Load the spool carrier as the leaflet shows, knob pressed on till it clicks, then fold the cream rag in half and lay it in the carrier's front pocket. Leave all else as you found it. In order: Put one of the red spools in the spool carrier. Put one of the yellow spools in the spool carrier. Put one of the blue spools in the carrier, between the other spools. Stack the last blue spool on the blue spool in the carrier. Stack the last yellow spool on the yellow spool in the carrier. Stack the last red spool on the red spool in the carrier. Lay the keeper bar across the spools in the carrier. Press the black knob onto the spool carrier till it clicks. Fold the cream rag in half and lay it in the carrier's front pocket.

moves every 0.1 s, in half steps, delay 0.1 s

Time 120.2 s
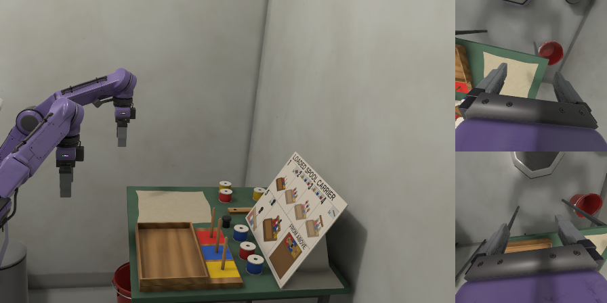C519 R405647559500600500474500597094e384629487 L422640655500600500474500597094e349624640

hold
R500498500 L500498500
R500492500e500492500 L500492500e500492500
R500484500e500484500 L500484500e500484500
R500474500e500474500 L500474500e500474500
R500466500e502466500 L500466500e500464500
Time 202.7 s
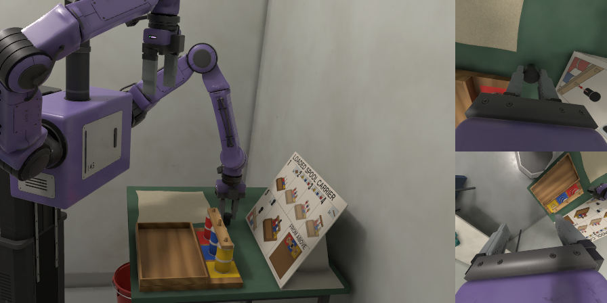C519 R473558513500600500528500596094e417541463 L523684616500600500597500523032e490553624

L494390436
L490386423
L489388409
L486394401
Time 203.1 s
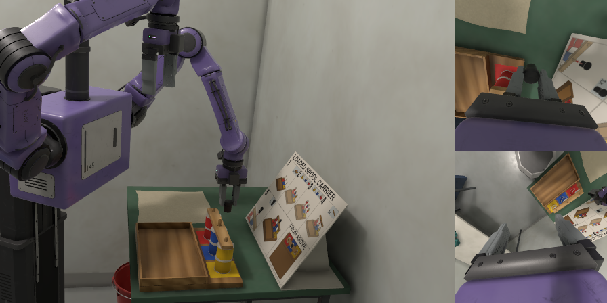C519 R473558513500600500528500596094e417541463 L522667605501600500597499523032e479543621

L485402391
L484412383
L483430375
L481454369
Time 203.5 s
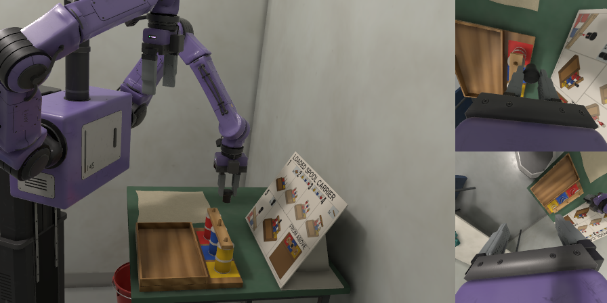C519 R473558513500600500528500596094e417541463 L520651588501600501597499523032e468536615

L481486375
L483514389
L488536419
L493544448
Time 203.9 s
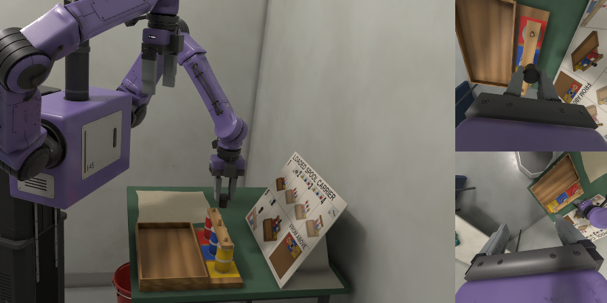C519 R473558513500600500528500596094e417541463 L517649569500600501597500523032e466536605

L497534472
hold
L500506496
hold
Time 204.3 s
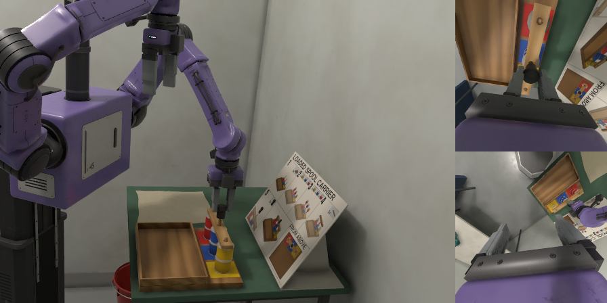C519 R473558513500600500528500596094e417541463 L516654564500600500597500523032e469539599

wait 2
L500504502
L498508502
L498510502
L498512502
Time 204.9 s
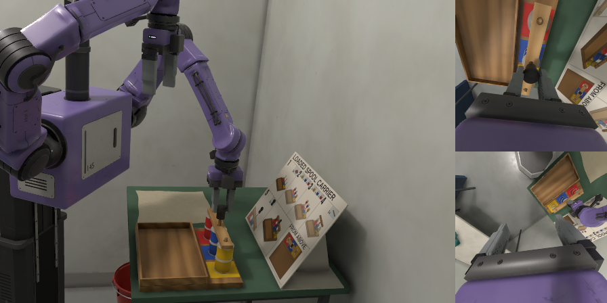C519 R473558513500600500528500596094e417541463 L516654564500600500597500523032e469539599

L500514502
L500514502
L500514500
L500514500
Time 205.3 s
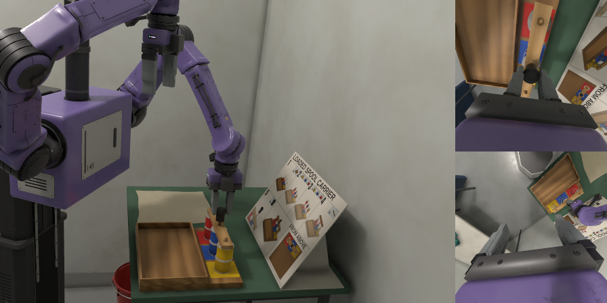C519 R473558513500600500528500596094e417541463 L516656564500600500597500523032e470540599

L500514500
L500514500
L500512500
hold
